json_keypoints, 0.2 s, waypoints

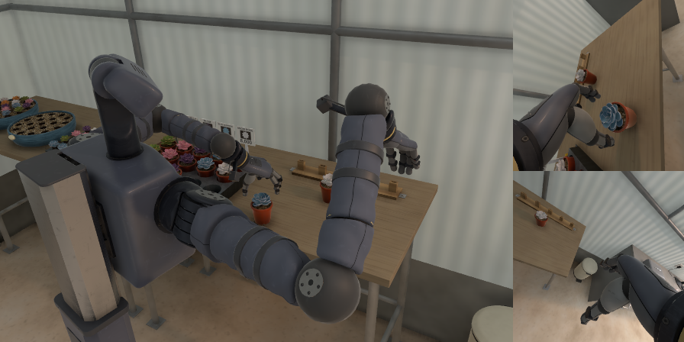R 364 -450 389, 0 0 -100, 100 0 0, 96, tips 15 -12 123, 21 106 124, 4 106 125, -13 107 122, -28 104 102. L 485 23 115, 18 22 -96, -78 62 0, 84, tips 15 3 124, 24 -96 126, 6 -96 126, -10 -40 66, -21 -39 60. Base. Camera -381 -840 875, 61 62 -49, 69 -72 -6
{"right": {"points": [363.9, -449.9, 509.3, 305.9, -449.9, 389.3, 421.9, -449.9, 389.3], "thumb": [14.9, -12.1, 123.1], "index": [21.1, 105.7, 124.2], "middle": [4.0, 106.3, 125.3], "ring": [-12.5, 106.7, 121.6], "little": [-28.2, 104.4, 102.2]}, "left": {"points": [463.6, -3.6, 230.5, 444.3, 54.8, 115.2, 525.5, -9.5, 115.6], "thumb": [15.2, 2.6, 124.3], "index": [24.2, -96.0, 125.8], "middle": [6.4, -96.0, 125.7], "ring": [-9.8, -40.4, 66.2], "little": [-21.5, -38.8, 59.6]}, "base": [0.0, 0.0, 0.000]}

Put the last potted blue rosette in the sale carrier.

{"right": {"points": [364.0, -450.3, 509.2, 305.9, -450.3, 389.2, 421.9, -450.3, 389.2], "thumb": [14.9, -12.0, 123.1]}, "left": {"points": [463.7, -3.8, 225.4, 444.3, 54.8, 110.1, 525.8, -9.8, 110.4], "thumb": [15.3, 3.3, 124.4], "middle": [6.3, -96.2, 125.7], "ring": [-9.8, -40.5, 66.3], "little": [-21.3, -38.8, 59.6]}, "base": [0.1, 0.0, 0.000]}
